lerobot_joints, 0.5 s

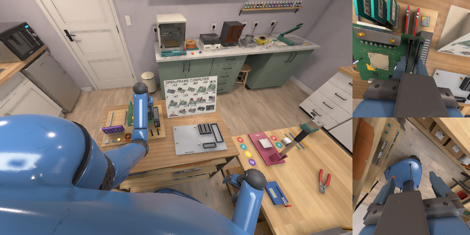R joints 6 -20 132 0 -112 9, 300 -239 891, 0 0 -100, -26 -97 0, 94. L joints 21 26 99 0 -114 8, 562 404 1007, 18 8 -98, 48 -88 2, 31. Torso joints 720. Base. Head 20 52. Camera 101 26 1639, 58 21 -79, 34 -94 0
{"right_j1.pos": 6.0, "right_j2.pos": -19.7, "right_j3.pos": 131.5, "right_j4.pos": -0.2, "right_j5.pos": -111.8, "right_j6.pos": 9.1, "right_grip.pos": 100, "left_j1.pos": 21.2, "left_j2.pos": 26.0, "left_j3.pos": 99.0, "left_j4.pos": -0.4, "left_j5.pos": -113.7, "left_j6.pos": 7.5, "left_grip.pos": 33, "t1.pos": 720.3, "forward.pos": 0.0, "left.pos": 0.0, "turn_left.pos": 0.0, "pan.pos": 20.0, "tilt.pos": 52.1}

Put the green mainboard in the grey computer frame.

{"right_j1.pos": 6.0, "right_j2.pos": -19.8, "right_j3.pos": 131.5, "right_j4.pos": -0.2, "right_j5.pos": -111.7, "right_j6.pos": 9.1, "right_grip.pos": 100, "left_j1.pos": 7.2, "left_j2.pos": 21.4, "left_j3.pos": 106.6, "left_j4.pos": 0.0, "left_j5.pos": -114.3, "left_j6.pos": 20.7, "left_grip.pos": 0, "t1.pos": 720.4, "forward.pos": 0.0, "left.pos": 0.1, "turn_left.pos": 0.0, "pan.pos": 19.9, "tilt.pos": 52.1}
